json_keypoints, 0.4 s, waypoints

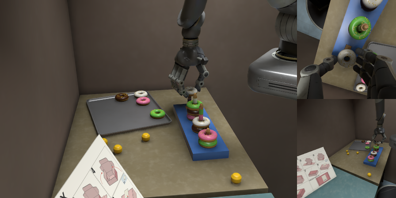R 428 53 116, 0 0 -100, 47 88 0, 53, tips 0 -38 176, 30 34 178, 0 38 178, -30 33 178. Camera -207 1144 629, 56 -72 -40, -80 -60 -3
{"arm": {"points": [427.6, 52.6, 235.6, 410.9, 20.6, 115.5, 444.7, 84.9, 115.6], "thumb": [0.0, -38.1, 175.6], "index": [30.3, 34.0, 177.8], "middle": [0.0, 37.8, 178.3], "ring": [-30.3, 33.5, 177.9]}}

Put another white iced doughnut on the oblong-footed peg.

{"arm": {"points": [427.3, 50.9, 188.1, 414.1, 26.2, 67.9, 440.8, 77.3, 68.3], "thumb": [0.0, -35.3, 175.1], "index": [30.3, 34.4, 177.9], "middle": [0.0, 33.5, 177.5], "ring": [-30.3, 33.3, 177.9]}}
